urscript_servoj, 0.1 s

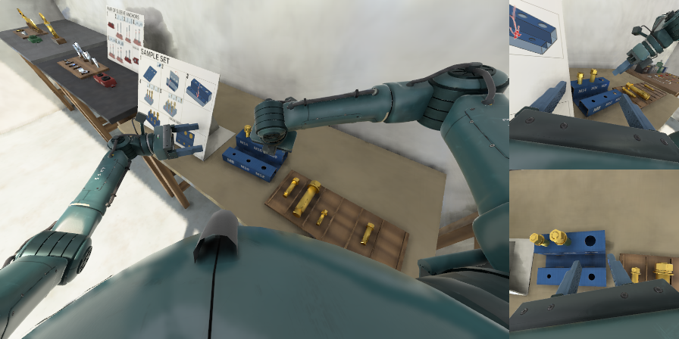R joints 88 31 -102 109 53 -87 112, 502 -136 121, 48 -23 -85, -49 -87 -3, 48. L joints 37 22 -23 59 -62 74 -89, 571 105 130, 15 -99 -6, -99 -15 0, 98. Torso joints 403. Base. Head -9 52. Camera 104 -11 524, 62 -9 -78, -15 -99 0
servoj([1.5314, 0.5370, -1.7870, 1.8954, 0.9237, -1.5250, 1.9609]) # right
rq_move(143) # right
servoj([0.6531, 0.3847, -0.4084, 1.0353, -1.0907, 1.2938, -1.5523]) # left
rq_move(27) # left
set_torso([0.403])
set_base([0.000, 0.000, 0.0000])
set_head([-0.1488, 0.8997])

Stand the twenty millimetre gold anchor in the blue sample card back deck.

servoj([1.5323, 0.6131, -1.7200, 1.9029, 1.0924, -1.5147, 1.8921]) # right
set_base([0.000, 0.000, -0.0001])
set_head([-0.1463, 0.8981])
